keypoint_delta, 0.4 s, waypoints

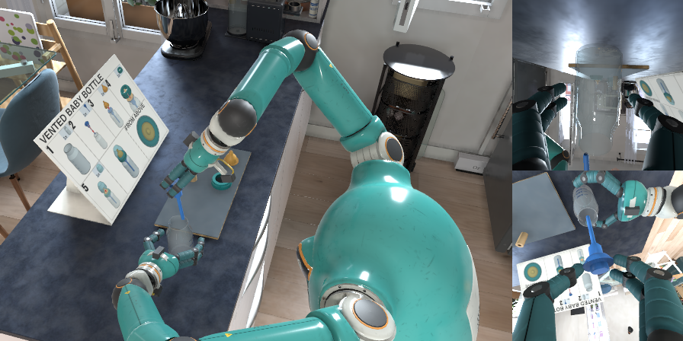R -145 728 727, -56 82 9, -38 -16 -91, 39, tips 0 -28 145, 12 30 147, -12 25 146. L -151 929 723, 30 34 89, -95 -1 32, 90, tips 0 54 146, 12 -53 147, -12 -53 147. Base. Camera 995, 3 69 73, 100 -4 0

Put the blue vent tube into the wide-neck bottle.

R510572499473481493485484518t500503499i500494499m500501500 L500500500495500501504500498t500500500i500500500m500500500 B500500500
